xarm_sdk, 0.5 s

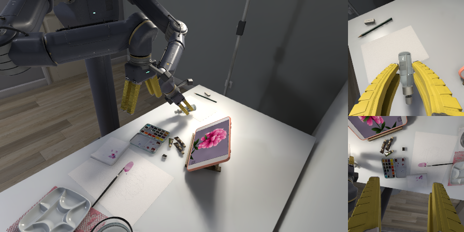R 577 -354 239, 0 0 -100, -15 -99 0, 110. L 623 -32 42, 37 49 -79, 80 -61 0, 30. Camera 925 -829 637, -34 72 -61, 88 47 6
right.set_servo_cartesian([576.9, -354.2, 239.3, -180.0, 0.0, -8.6])
right.set_gripper_position(849)
left.set_servo_cartesian([623.0, -31.8, 42.0, -179.9, -38.1, 52.6])
left.set_gripper_position(235)

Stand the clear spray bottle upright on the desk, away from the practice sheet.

left.set_servo_cartesian([622.9, -31.7, 71.6, -180.0, -38.0, 53.1])
left.set_gripper_position(148)
